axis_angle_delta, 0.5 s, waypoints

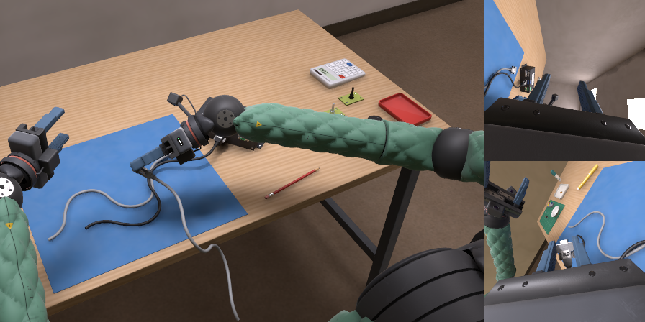R 756 421 147, 3 92 -40, 76 -28 -59, 31. L 788 558 262, 80 -60 -3, 0 -5 100, 54. Camera -109 539 948, 68 -28 -68, -36 -93 2

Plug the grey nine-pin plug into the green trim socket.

right position: 2.1 -1.1 3.1; rotation: 0.58 0.67 -0.46 21.3; gripper: 2.1
left position: -0.1 -0.6 -0.4
